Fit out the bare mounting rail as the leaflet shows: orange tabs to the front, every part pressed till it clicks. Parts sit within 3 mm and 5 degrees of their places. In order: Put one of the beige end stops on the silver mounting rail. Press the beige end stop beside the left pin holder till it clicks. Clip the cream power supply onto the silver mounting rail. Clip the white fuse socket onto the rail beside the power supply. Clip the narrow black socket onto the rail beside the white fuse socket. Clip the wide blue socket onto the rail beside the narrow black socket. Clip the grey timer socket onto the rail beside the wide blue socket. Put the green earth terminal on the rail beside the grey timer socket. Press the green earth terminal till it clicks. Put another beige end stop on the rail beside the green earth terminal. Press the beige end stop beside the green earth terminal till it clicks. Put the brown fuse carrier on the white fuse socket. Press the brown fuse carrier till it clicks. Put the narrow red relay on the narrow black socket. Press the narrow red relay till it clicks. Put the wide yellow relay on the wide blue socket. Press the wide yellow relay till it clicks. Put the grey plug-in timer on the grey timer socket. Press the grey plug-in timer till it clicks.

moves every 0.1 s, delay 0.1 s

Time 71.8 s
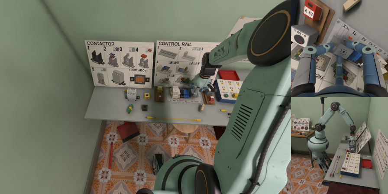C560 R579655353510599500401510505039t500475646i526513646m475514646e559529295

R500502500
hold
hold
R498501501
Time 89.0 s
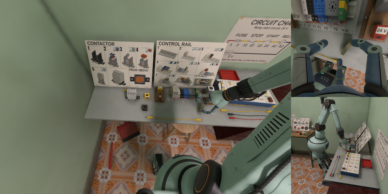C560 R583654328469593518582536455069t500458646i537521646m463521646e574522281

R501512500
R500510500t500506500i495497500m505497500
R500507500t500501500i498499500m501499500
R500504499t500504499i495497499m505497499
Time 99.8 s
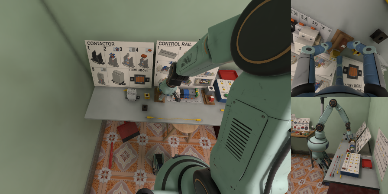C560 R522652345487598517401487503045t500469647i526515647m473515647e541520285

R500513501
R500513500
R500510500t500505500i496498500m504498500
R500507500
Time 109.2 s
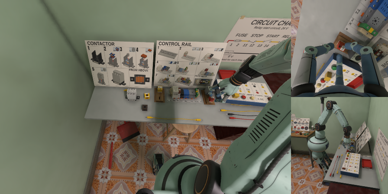C560 R602648338490599500505500600032t500476646i521512647m479512646e574525286

hold
R501504500
R501508500
R501511500
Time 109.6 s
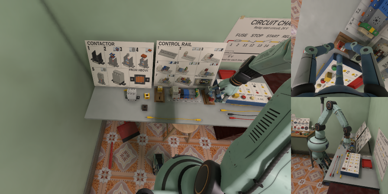C560 R603649338490599500505500600032t500476646i521512647m479512646e574525286

R501513500
R501512500
R501510500t500504500i495497500m504498500
R500507500
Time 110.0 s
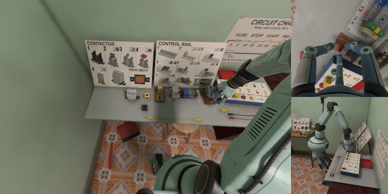C560 R603655338490599500505500600031t500476646i520512647m479512646e576528289

R500504500t500504500m504498500
Rt500504500i496498499m504498500
Rt500502500i499499499m500499500
Rt500502499i494497497m504498498
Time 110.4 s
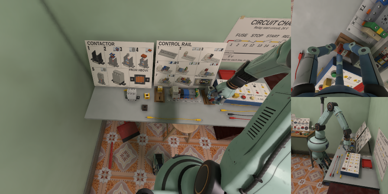C560 R603656338490599500505500600023t500482646i518509647m482510647e577529289

Rm504498498
Rt500502499i493497498m506497498
Rm505498498
hold
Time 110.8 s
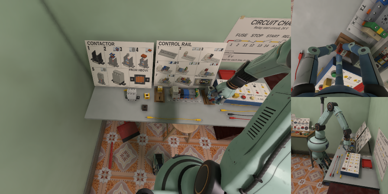C560 R603656338490599500505500600020t500483645i516508646m483509646e577529289

hold
R500501500
hold
hold
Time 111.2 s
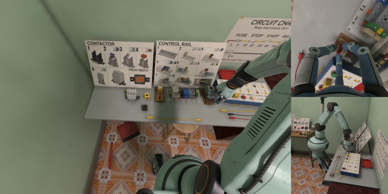C560 R603656338490599500505500600019t500484645i516507646m483508646e577529289

hold
R500498500
R500495500
R497489501
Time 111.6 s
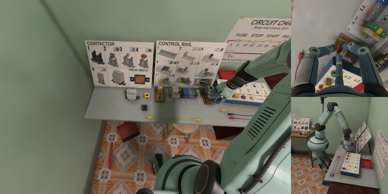C560 R603655338490599500505500600019t500484645i516507646m482508646e576529289

R492482502
R479477506
R466475510
R453477515
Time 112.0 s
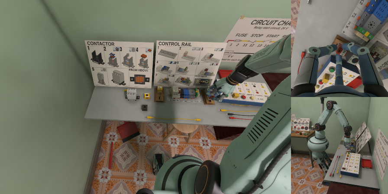C560 R595646340490600501505500600019t500484645i516507646m482508646e570523285

R444482517500501500500
R441494518500501499500
R442505518
R450513516
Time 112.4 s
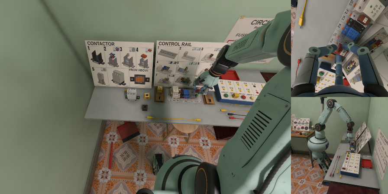C560 R570642348492600501506500600019t500484645i516507646m482508646e559521286

R459514513
R474510508500501501500
R487505504
R495502502
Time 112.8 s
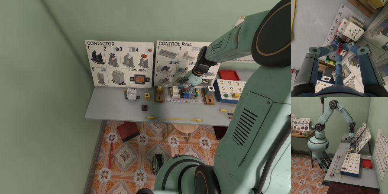C560 R557647352491600500507500600019t500484645i516507646m482508646e554524290

hold
hold
hold
R500502501
R499504502499501500500
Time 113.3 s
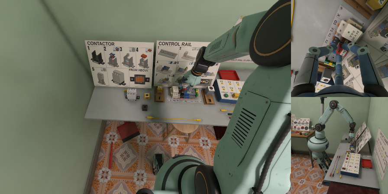C560 R557647352491600500507500600019t500484645i516507646m482508646e554524290

R499504502
R500504501
R500504501
R500503500
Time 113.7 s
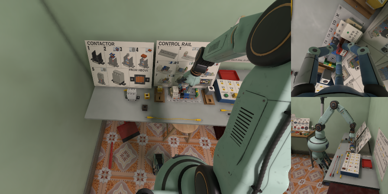C560 R557649353491600499508501600019t500484645i516507646m482508646e554525292

R500503500
R500503500
hold
hold
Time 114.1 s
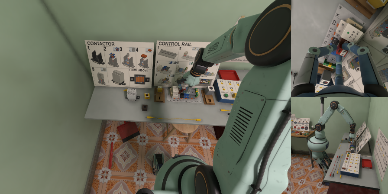C560 R557650353491600500508501600019t500484645i516506646m482508646e554526292

R500500500
R499498500
hold
R498499500
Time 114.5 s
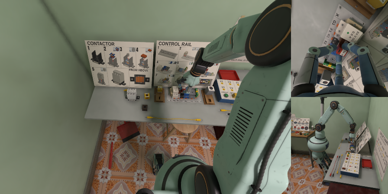C560 R556649353491600500507501600019t500484645i516507646m482508646e554525292

R499501500
R499502500
R500503500
R500504500
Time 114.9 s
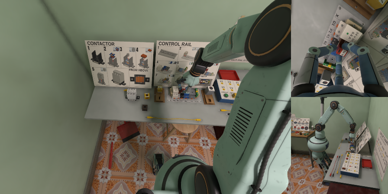C560 R556649353491600500507501600019t500484645i516507646m482508646e554525292

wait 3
Rt500499500i495500498m504500499
R500503500t500496501i499503499m501502500
R500502500t500493501i504505500m497504501
R500499500t500493501i505506501m496505501
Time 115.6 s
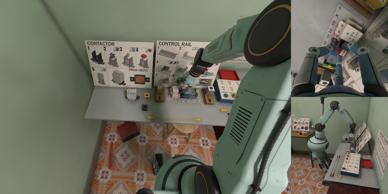C560 R556650353491600500508501600021t500482645i517507646m482508645e554526292

R500491500t500495501i505506501m496505501
R500485500i503503501m498503501
R500487500500500499500i501501500m499501500
R500492501t500505500i496497500m504497500
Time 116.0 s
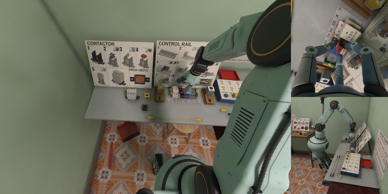C560 R556646353491600500508501600033t500476647i521513647m478513647e554524290

R501497502500499498500
R501500502t500505500i496497500
R500500502500500498500t500505500i496497500m504498500
R500500502500500498500t500505500i496498500m504498500
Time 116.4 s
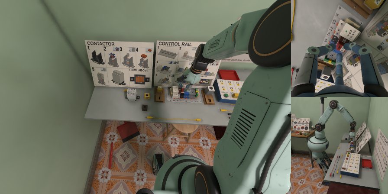C560 R556645353493600500507501600024t500481647i518510647m482510647e553524290

R500500502500499498500t500505500i495498500m504498500
R500501502500499498500t500505500i495498500m504497500
R501501502501499497500t500505500i495497500m504497500
R501500502501499497500t500505500i495497500m504497500
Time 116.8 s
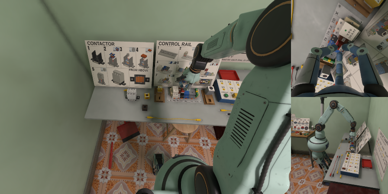C560 R557645354497600500506500600013t500487647i513508647m486508647e552524290

R500500502500499498500t500505500i495497500m505498500
R500501502500499498500t500505500i495497500m505498500
R501503501t500505500i495497500m505498500
R500505500i496497500m505497500
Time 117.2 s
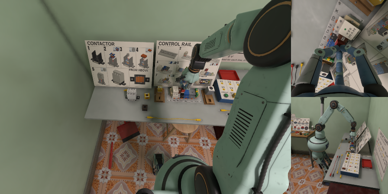C560 R557645355500600500504500600001t500493647i508505647m491505647e552524291

R500505500t500502499i497498498m502498499
R500507500t500506497i493495496m507496496
R500508500t500507497i492495496m507496496
R500510499
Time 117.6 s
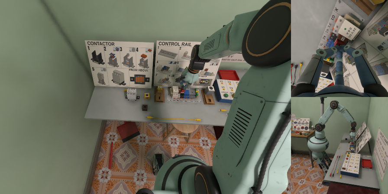C560 R557646356500600501504499600000t500494647i506504647m493504647e552525292

R500511499
R500512500
R500512500
R500510500
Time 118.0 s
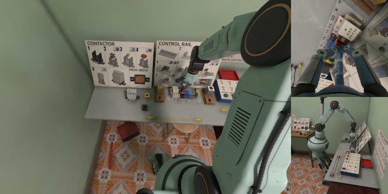C560 R557647356500600501504499600000t500494647i506504647m493504647e552525292

hold
hold
R500504500t500505498i494496497m505497497
R500498500t500501498i498498498m502499498
R499494500500498500500t500496499i502501499m499501499
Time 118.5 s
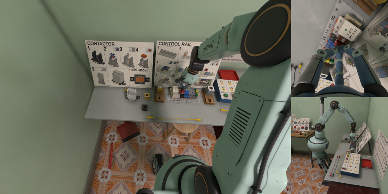C560 R557647355500600501504499600000t500494647i506504647m493504647e552525292

R497492500500494500500t500495499i504501499m498501499
R490491501500487500500m498501500
R484491503500479500500t500495500i505503500m495502500
R478494504500471500500t500484500i514509500m486508500
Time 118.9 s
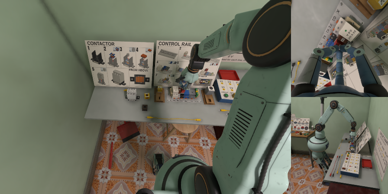C560 R554644355500600501490499600005t500489646i509505647m491505646e550523290

R473498504500465500500t500481500i516510500m483510500
R472500504500463500500t500485500i514508500
R471500505500462500500
R471500505499462500500
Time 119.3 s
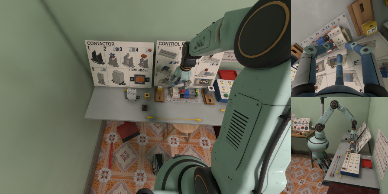C560 R543643357500600501442500581041t500471647i524514647m476514646e545524291

R472501504499463501500
R472502505500463501500
R473503504500464500500
R476509504500468500500
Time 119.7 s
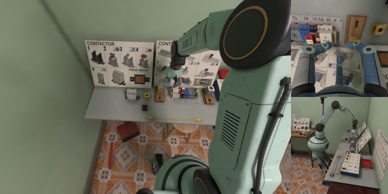C560 R530643359500600500407500538044t500470647i526515647m474515646e540526293

R480514503500475501500
R488514502500483501500
R494509501500492500500
R498505500500497500500
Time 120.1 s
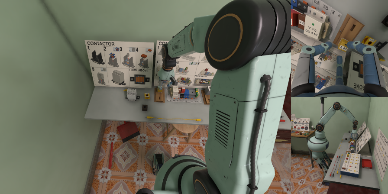C560 R523648360500600500400500506044t500470647i526515647m474515646e537529296

hold
hold
hold
hold
R499504500
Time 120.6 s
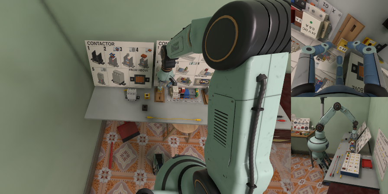C560 R523649360500600500400500504044t500470647i526515647m474515646e537529296

R499508501501501500500
R499511501
R499512500
R499512500
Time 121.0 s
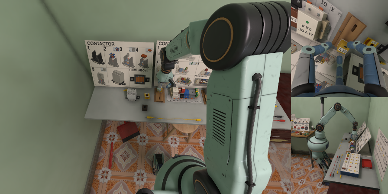C560 R522653360500600501400500505044t500470647i526515647m474515646e536531298

R500510500t500505500i496498500m504498500
R500506500
R500503500t500505500i496498500m504498500
Rt500505500i496497500m504497500
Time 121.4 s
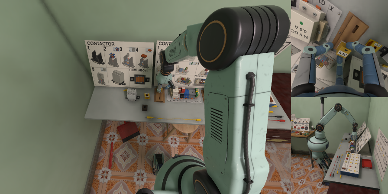C560 R522656361500600501400500505037t500475647i523514647m477514646e536533299

R500501500i499500500m504497500
Rt500501499i497498499m503498499
Rt500501499i495498498m504498498
Rt500501499
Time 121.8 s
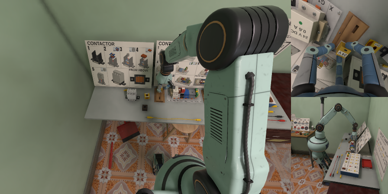C560 R522656361500600501400500505033t500477646i523512647m478512647e536533299

R500500500i495498498
R500497500
R501491500
R504479500
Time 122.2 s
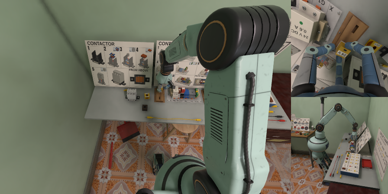C560 R522655360500600501400500505032t500478645i522511646m478511646e536532299

R509467499
R521460497
R534458495
R546465493
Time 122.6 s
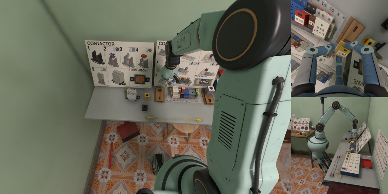C560 R529641360500600501400500505031t500479645i522511646m478511646e540526293

R554474492
R559486492499500501500
R558499491
R550513492
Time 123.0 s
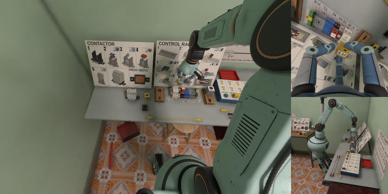C560 R552631356499600500400499505031t500479645i522511646m478511646e549520285

R541524494
R526532496
R512533498
R504524500
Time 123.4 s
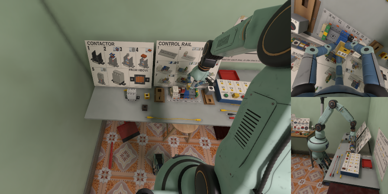C560 R568644354499600500400499505031t500479645i522511646m478511646e556524290

R501513500
R500505500
hold
R500500500
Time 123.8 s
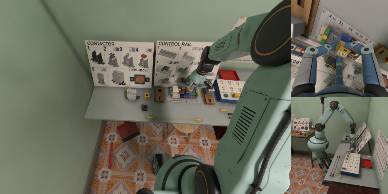C560 R568648354499600500400499505031t500479645i522511646m478511646e557525292

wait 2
R498501500
R497502500501500499500
R497502500
R497502500
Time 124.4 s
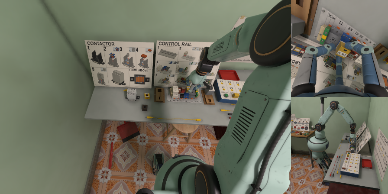C560 R567648354500600501400500505031t500479645i522511646m478511646e556525292

R499503500
R500503500
R500503500
R500503500
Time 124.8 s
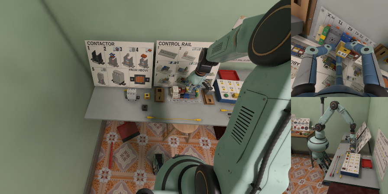C560 R567650354500600501400500505031t500479645i522511646m478511646e556526292

R500504500
R500504500
hold
hold
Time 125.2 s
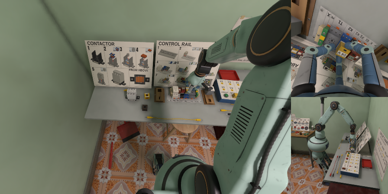C560 R567651354500600501400500505031t500479645i522511646m477511646e556527293

hold
R500501500i496499499
Rt500497501i499501500m501501500
R500500500t500493501i503503500m498503500
R500497500t500492501i504504501m496504501
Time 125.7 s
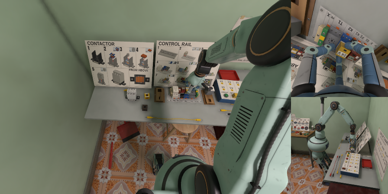C560 R567651354500600501400500505033t500477646i522511646m477512646e556527293

R500490500
R499485500t500507500i495498500m505498500
R498488500t500512500i490494500m511494500
R498494500i489494500
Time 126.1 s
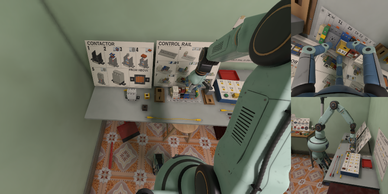C560 R567647354500600501400500505037t500475647i523514647m476514647e556524291

R498498501t500503499i495497499m505497499
R498500501t500502500i496498500m503498500
R499501500t500503499i496498498m504498498
R500501500t500504500i497498500m503498500
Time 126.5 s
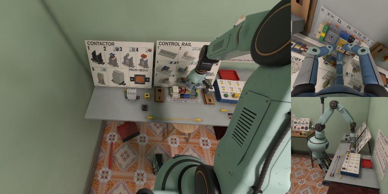C560 R566646354500600501400500505020t500482646i515509646m484509647e555524291

R501502500t500502500i497498499m503498499
R500504500t500502499i496498499m504498499
R500506500t500501500i499500500m501500500
R500506500t500503499i497498499m503498499
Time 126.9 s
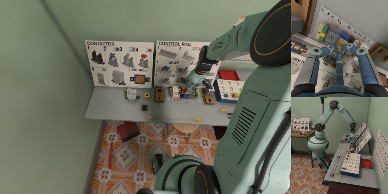C560 R566647354500600501400500505012t500485646i512507646m488507646e555525291

R500506500t500500501i500500501m500500501
R500509500t500502499i497498499m503499499
R501509500m503499499
R501509500t500499500i503502502m498502502
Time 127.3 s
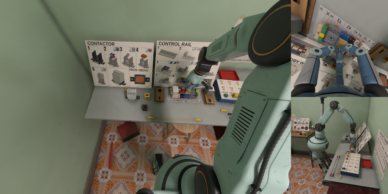C560 R566648355500600501400500505008t500487646i510505645m489505645e556525292

Rt500498501i504503503m497503503
Ri504504504m496503504
Ri503502502m497502502
Rt500503499i499500500m500500501
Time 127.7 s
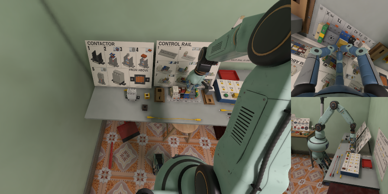C560 R566648355500600502400500505008t500486646i510505644m491506644e556526292

R500508499
R501502499t500501499i501501501m499500501
R502496500500500500500t500497500i503503502m497502502
R504495500t500495502i505503503m495503503
R507494500
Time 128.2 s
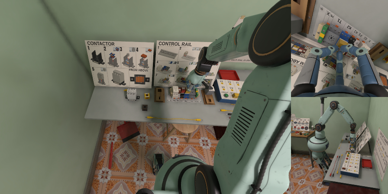C560 R566647355500600502400500505010t500486645i511506645m489506645e556525291

R518493501t500498501
R530490502t500494500i506503500m494503500
R542489502t500482500i515509500m484509500
R549491502499500500500i515509500
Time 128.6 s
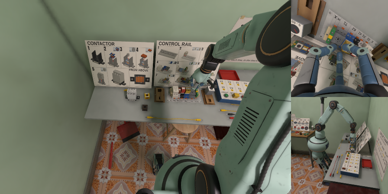C560 R576644355500600502400500505021t500481647i516509646m484509647e561525290

R553497502
R551502502
R546506502
R537507501
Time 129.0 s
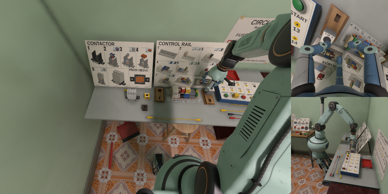C560 R598643356499600501400499505052t500466647i529517647m471517647e571529292

R523506500
R511504500
R504502500
hold
